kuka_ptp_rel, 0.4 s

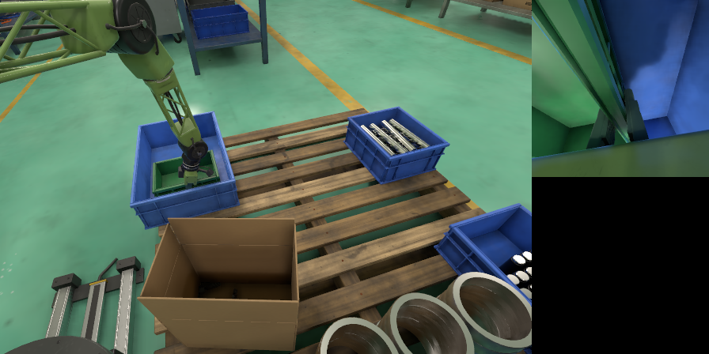R joints -14 94 76 39 26 21, 797 249 161, -23 23 -94, -70 -71 0, 15. Torso joints 542. Camera 310 -453 977, 61 38 -70, 48 -88 -5

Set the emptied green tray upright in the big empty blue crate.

PTP_REL {A1 0.01, A2 0.08, A3 -0.15, A4 -0.21, A5 0.24, A6 0.20}
GRIP(48.5)
